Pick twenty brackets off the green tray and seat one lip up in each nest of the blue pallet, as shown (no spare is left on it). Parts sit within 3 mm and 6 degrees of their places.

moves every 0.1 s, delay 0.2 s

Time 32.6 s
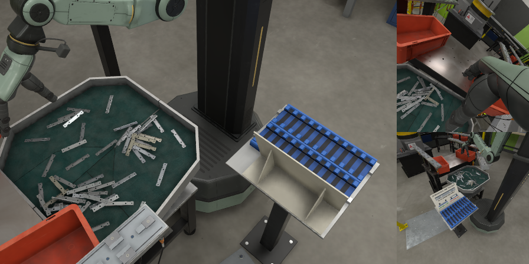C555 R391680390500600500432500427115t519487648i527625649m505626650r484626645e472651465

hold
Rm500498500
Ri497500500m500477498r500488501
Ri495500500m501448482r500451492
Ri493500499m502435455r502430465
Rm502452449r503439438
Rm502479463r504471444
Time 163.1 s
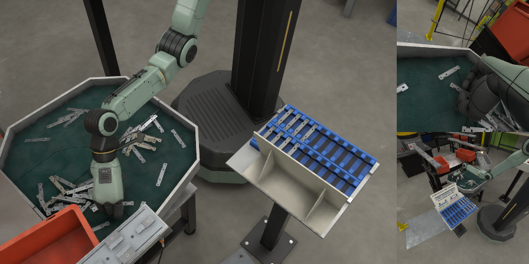C555 R438755364500600496506496400000t523542628i525570631m508553590r487548580e479698468

Rt500499500i500499499
Rt500502498i500497497m500500497r500500498
R501500500m500500496r500500496
R502498500t500504498i500496498
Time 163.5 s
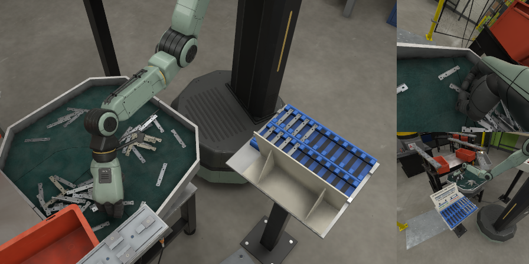C555 R438754364500600496506496400000t522542629i525568630m508553589r487548579e479698468

R504495500m500500496r500500496
R506493500t501505498m500500496r500500497
R507493501t501506497i500497499r500500497
R506490501t501507497m500500496r500501497
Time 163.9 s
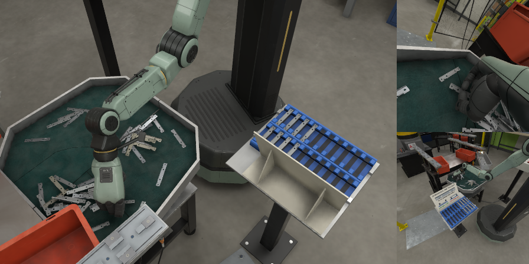C555 R439753364500600496506496400000t522542629i525566629m508553584r487548575e479698468

R504486500
R503482500i501496500m500500496r500501497
R502481500
R501488500t501507496m500500497r500501497
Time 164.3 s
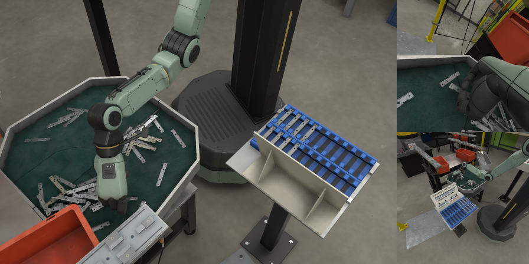C555 R441748364500600496506496400000t522543629i525566629m508553580r487549571e481699469

hold
Ri500497499m500501498r500501498
hold
R501500502
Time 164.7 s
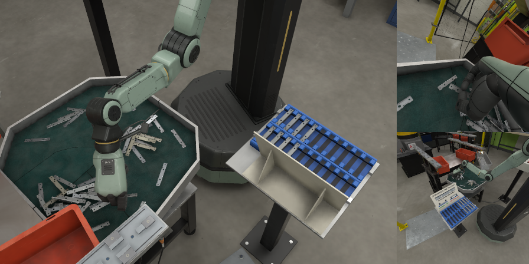C555 R442744364500600496506496400000t522543629i526565630m508553577r487550568e481699468

R506506511
R511513520
R513516524
R512515522
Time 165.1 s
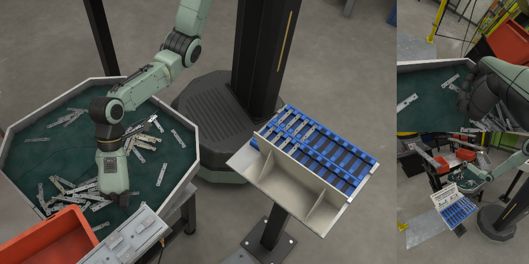C555 R443746367500600496506496400000t522543629i525565630m508554576r487551567e482700470

R507515513
R502514504
R500510500
R500507500t501506496i500498500r500501500
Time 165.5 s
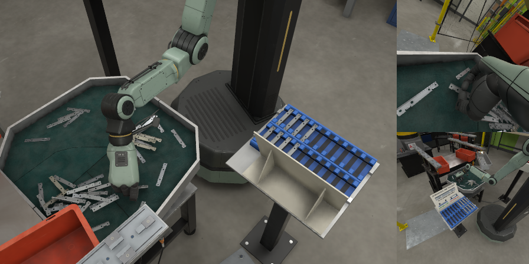C555 R447753375500600496506496400000t522543629i525565630m508554576r487551567e487706479

Rt500502499i500499500
Rt500499500i500501500r500499500
Rr500499500
Rt500499500i500501500
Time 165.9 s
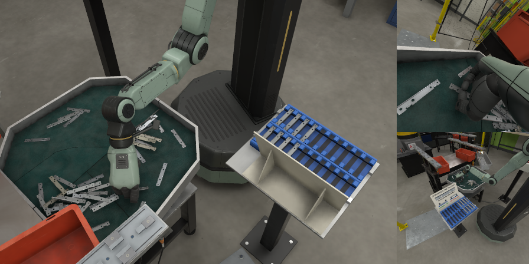C555 R447755375500600496506496400000t522542629i525566630m508554576r487551567e487706479

Rt500498500i500501500
Rt500496500i500503500
R500501500t500492500i499508500m500499504r500499503
Rt500492500m500500507r500499506
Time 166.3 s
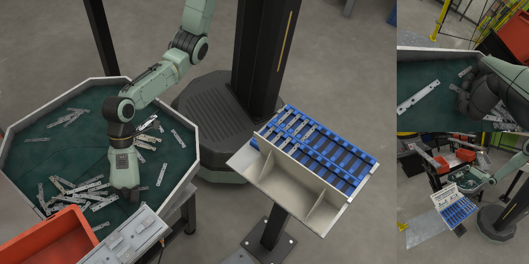C555 R447755375500600496506496400001t522541629i525568630m508554576r487550567e487706479

Rm500500507r500499506
Rm500500507r500499507
Rt500498500m500499506r500499506
R501500501t500499501r500499505
